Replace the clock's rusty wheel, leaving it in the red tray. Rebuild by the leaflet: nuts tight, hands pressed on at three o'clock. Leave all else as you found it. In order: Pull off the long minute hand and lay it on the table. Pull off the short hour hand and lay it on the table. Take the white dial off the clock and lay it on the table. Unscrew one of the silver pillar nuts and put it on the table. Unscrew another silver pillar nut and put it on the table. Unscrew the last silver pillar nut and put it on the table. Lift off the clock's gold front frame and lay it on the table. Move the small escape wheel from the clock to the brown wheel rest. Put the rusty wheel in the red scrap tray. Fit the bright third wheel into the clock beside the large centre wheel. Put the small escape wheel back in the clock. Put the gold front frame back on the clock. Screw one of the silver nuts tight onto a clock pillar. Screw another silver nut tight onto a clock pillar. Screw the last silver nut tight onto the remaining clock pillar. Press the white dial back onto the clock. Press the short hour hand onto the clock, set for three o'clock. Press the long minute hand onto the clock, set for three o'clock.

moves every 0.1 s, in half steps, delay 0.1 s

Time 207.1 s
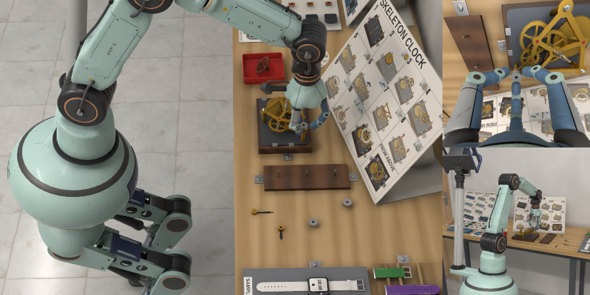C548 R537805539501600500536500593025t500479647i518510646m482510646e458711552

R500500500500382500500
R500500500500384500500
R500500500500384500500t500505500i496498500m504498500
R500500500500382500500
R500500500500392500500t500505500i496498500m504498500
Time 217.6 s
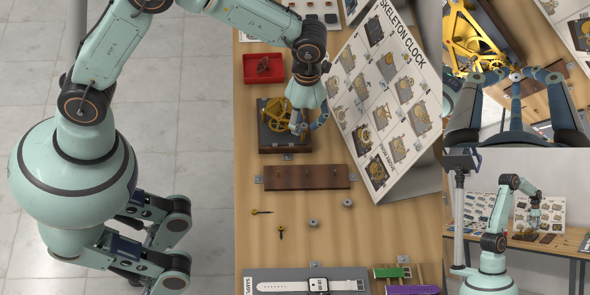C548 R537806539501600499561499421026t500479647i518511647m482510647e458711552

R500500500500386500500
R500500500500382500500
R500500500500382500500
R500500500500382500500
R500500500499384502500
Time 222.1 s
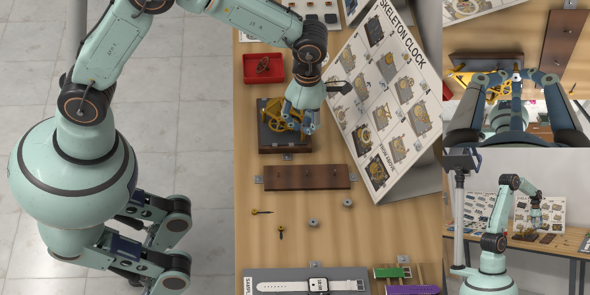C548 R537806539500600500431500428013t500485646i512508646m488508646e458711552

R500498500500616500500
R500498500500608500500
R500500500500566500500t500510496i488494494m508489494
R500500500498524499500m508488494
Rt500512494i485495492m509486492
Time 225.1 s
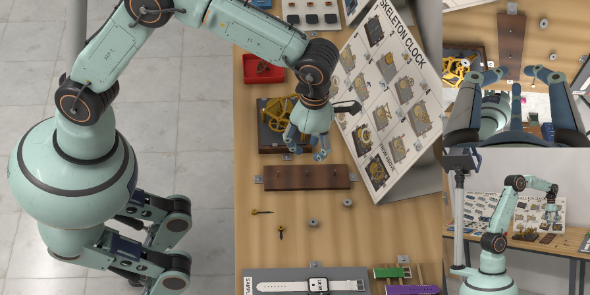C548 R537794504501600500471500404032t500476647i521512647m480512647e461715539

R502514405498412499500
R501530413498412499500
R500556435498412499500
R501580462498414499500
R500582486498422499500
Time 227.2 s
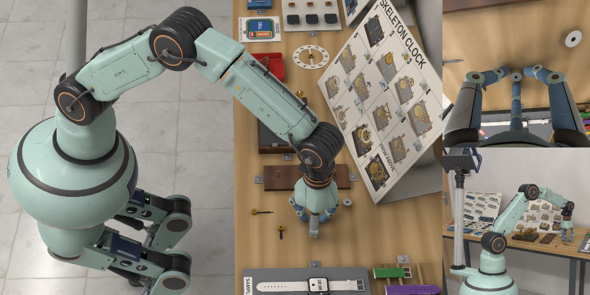C548 R538822481501600499580499440025t500480647i518510647m482510647e472727526

Rt500506500i495497500m505497500
Rt500506500i495497500m505498500
Rt500506500i495497500m505497500
Rt500502499i497499499m502499499
Rt500505497i493496496m506497497
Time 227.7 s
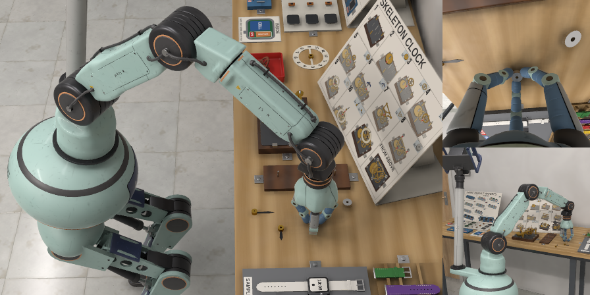C548 R538822481501600499580499440016t500485648i514508648m486508648e471727526

Rt500508495i489494493m510494494
Rt500509495i489493493m510494494
Rt500508496i489493494
Ri490493495
hold
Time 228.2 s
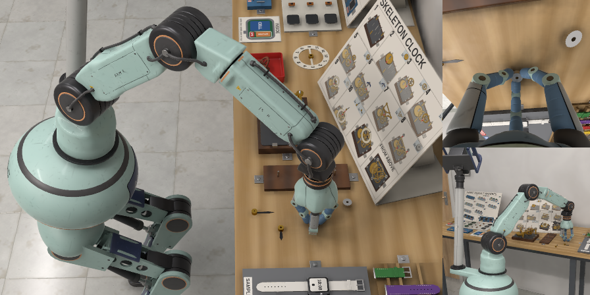C548 R538822480501600499580499440014t500486646i513508647m487507646e472727526

hold
R500472500500484500500
R500442500500466500500
R499418502500436500500
R499404504500410500500m509496495
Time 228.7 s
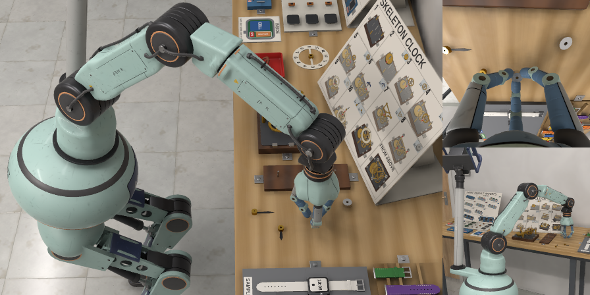C548 R538811481501600499593499464014t500486646i514508647m487507646e469724528

R494404523500398500500
R486416546500396500500
R477444574500394500500
R472478592499396502500
R469492600499394502500
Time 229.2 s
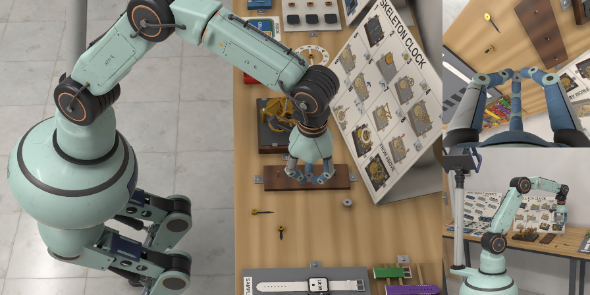C548 R533793496501600499581499559014t500486646i514508647m487507646e459713538

R469498600502396501500
R468500601502398501500
R468500601502398501500
R469500600502396501500
R468500601500396500500
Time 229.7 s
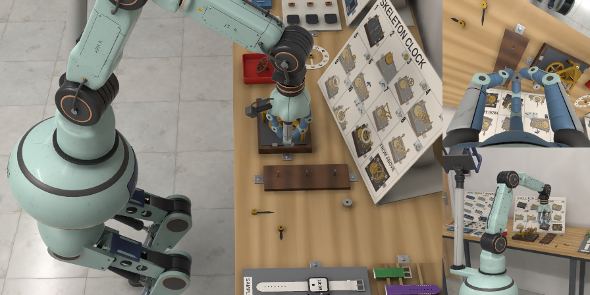C548 R524793524501600499494501600014t500486646i514508647m487507646e446705551

R468498604500396500500
R468500601502396501500
R469510600502394501500
R472522592502400501500i489492494m509496497
R481540564502418501500
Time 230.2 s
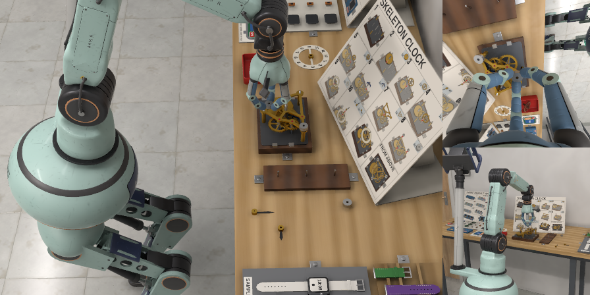C548 R515797554501600499410501543014t500486646i514508647m487508646e435701556

R491550530502444501500
R498534511502470501500
hold
hold
hold
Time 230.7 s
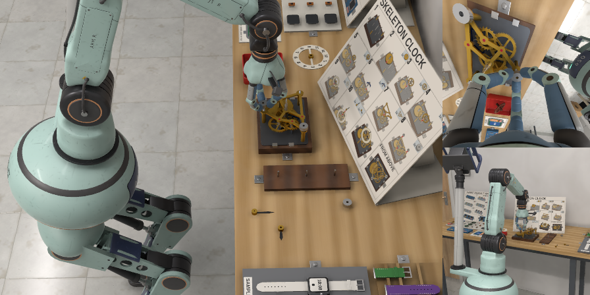C548 R514803556501600500403501525014t500486646i514508647m487508647e437701556

hold
R503504499t500510496i485491492m512494493
R503508499t500510495i484491491m513493492
R502510501
R502510501t500511495
R500508500
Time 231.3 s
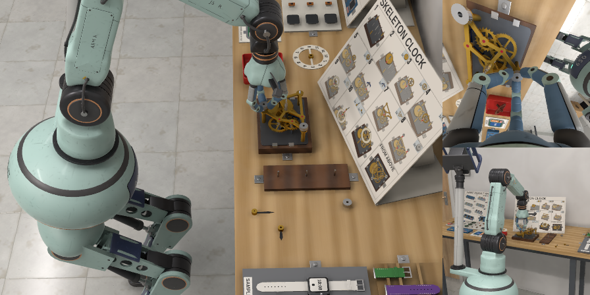C548 R515804556501600500403501525013t500486646i514508647m488507646e438702556

R500508500
hold
hold
hold
R501502498500550500500
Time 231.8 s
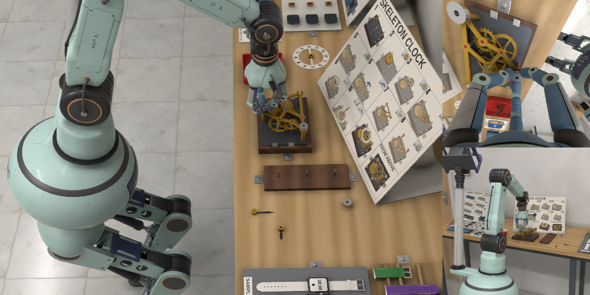C548 R515806556501600500403501525013t500486647i514508647m487507646e439702556

R501502498500600500500
R499502497500614500500
R499502497500616500500
R498500499500616500500
R498500499500618500500
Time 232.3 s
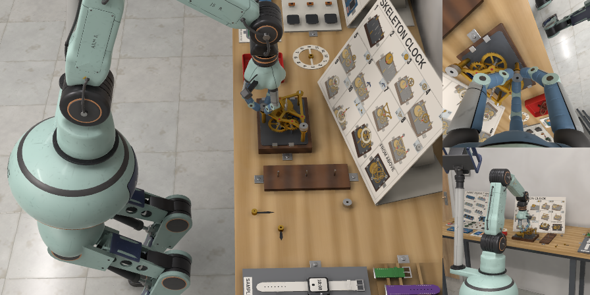C548 R515806556501600500472500596013t500486647i514508647m488507646e438702556

R498502499500618500500
R498502499500616500500
R498502499500616500500
R497502501500618500500
R499500502500616500500
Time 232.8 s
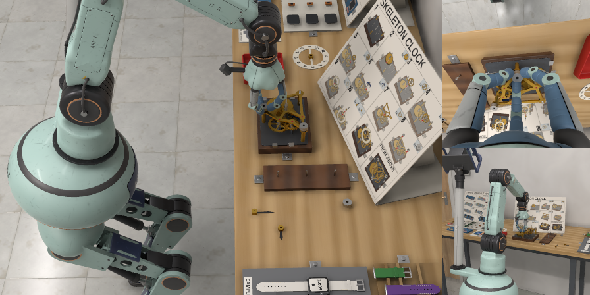C548 R514806555501600500574499567013t500487647i514508647m488507646e438702556

R499500502500618500500
R499502502500618500500
R499502502500618500500
R499502502500618500500
R501502503500618500500
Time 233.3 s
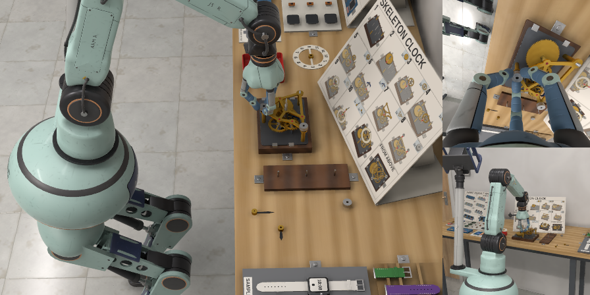C548 R514806556501600499593499463013t500486647i514508647m488507646e438702556

R501500503500618500500
R501500503500618500500
R502502501500618500500
R502502501500618500500
R502500501500618500500
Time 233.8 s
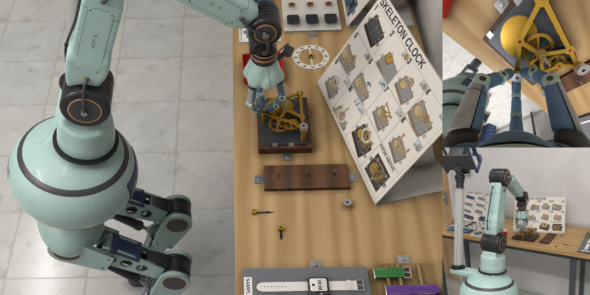C548 R514806556500600500506500400013t500486647i514508647m488507646e438702556

R502502501500618500500t501508496i488493493m510495495
R502502501498616499500t500503499i496497498m503498499
R503500499498608499500t500499500i501500500m499500500
R503502499500566500500t500497500i502502500m497501500
R500502500500516500500t500495500i504503500m496502500
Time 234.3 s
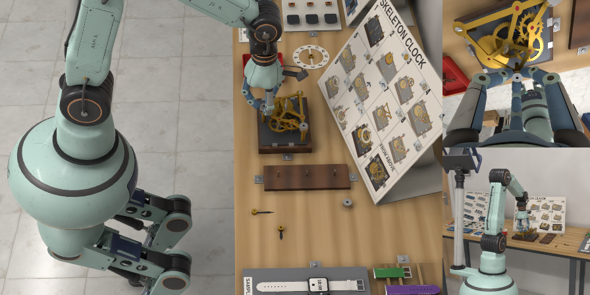C548 R515806556501600500422500437017t500485647i516509647m486509647e439702556

R500500500500454500500t500493500i504503500m495503500
R500500500500406500500t500495500i502501500m497502500
R500500500500388500500t500498500
R500500500500384500500
R500498500500384500500
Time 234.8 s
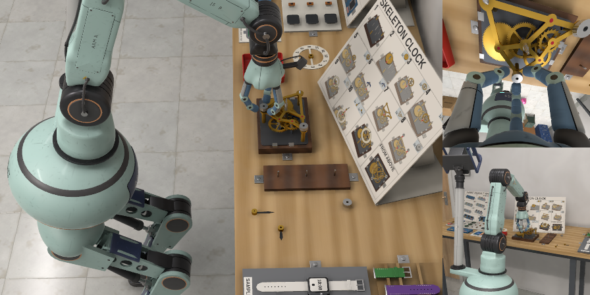C548 R515806556501600499491499400027t500479647i519511647m482511646e438702557

R500498500500384500500
R500500500502382501500
R501500498502382501500
R501500498500384500500
R500500500500384500500
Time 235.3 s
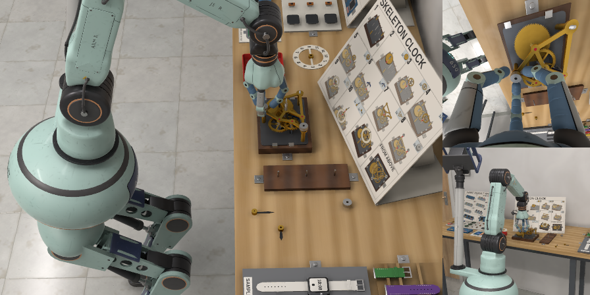C548 R515806556501600500586499449027t500479647i519511647m482511646e438702556

R500500500500384500500
R500500500500384500500
R498500499500384500500
R498500499500382500500
R500498500500382500500
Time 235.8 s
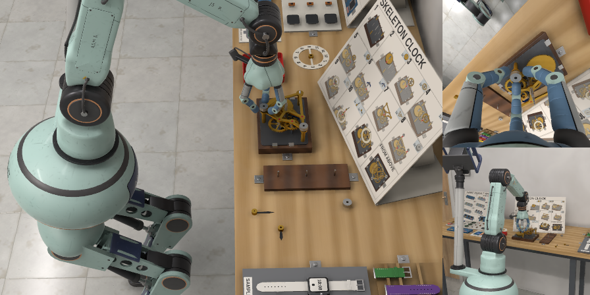C548 R515806556501600500584499555027t500479647i519511647m482511646e438702556

R500498500500384500500
R500500500500382500500
R500500500500382500500
R500500500500382500500
R500500500500384500500
